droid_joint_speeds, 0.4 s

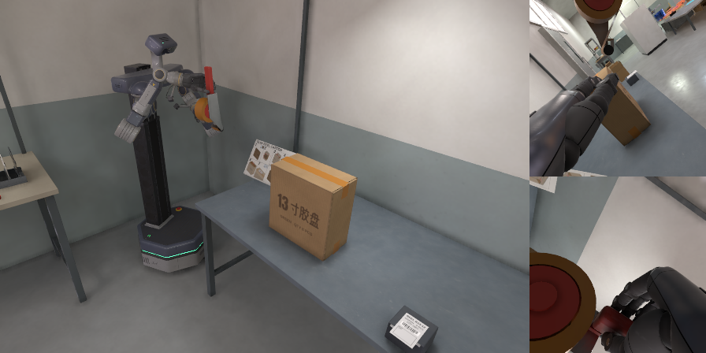R joints 66 85 -36 109 74 -67 -68, 528 -292 639, 93 -33 -16, 32 94 -7, 16, tips 16 31 124, 21 63 126, 5 62 125, -12 60 120, -28 60 109. L joints -9 37 -54 127 -6 -94 35, 368 -101 366, 39 -26 -88, -73 50 -47, 29, tips 55 -104 74, 27 -143 97, 4 -153 102, -18 -145 97, -40 -123 85. Torso joints 583. Base. Camera 1283 -1626 996, -30 83 -46, 94 35 2

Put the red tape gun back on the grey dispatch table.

[0.00, 0.00, 0.01, 0.01, 0.00, 0.00, 0.00, 0.99, 0.000, 0.000, 0.000, 0.000, 0.000, 0.000, 0.000, 0.000, 0.000, 0.000, 0.000, 0.000, 0.004, 0.000, 0.000, 0.00, 0.00, 0.00, 0.01, -0.01, -0.01, 0.00, 0.69, 0.000, 0.000, 0.000, 0.000, 0.000, 0.000, 0.000, 0.000, 0.000, 0.000, 0.000, 0.000, 0.000, 0.000, 0.000, 0.000, 0.004, 0.050, -0.062]
